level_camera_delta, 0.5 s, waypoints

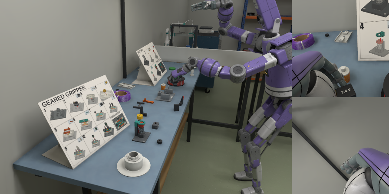R 385 81 1864, -77 25 -59, -61 -1 79, 96, tips 15 -12 123, 21 106 124, 4 106 125, -13 107 122. L 216 585 1671, -5 91 42, 99 0 10, 19, tips 16 -28 124, 24 -63 125, 6 -62 126, -10 -42 57. Base. Camera 657, 0 39 92, 100 0 0

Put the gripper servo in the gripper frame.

R500500500 L621433554500514500485t501482495i499508497m500510496r500501500
